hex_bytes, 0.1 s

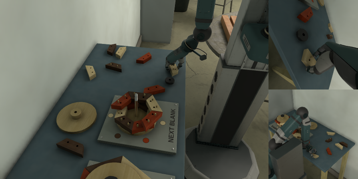R 198 611 854, 10 94 33, -99 14 -8, 19, tips 15 24 125, 15 72 125, 6 44 74. Base. Camera 631, -1 66 75, 100 1 0

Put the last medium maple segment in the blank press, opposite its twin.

7F88017FE81A83683AD3A8008008008007F37FA800800800800800800
